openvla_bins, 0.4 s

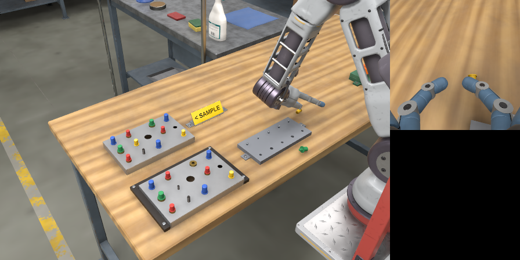R 343 -118 1251, 50 -2 86, 77 47 -44, 126, tips 18 -104 128, 18 103 128, -18 17 146, -18 -18 146. Camera 757, -2 -78 -62

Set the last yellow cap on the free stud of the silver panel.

142 140 125 121 150 122 255 128 128 128 128 128 128 128 128 128 128 128 128
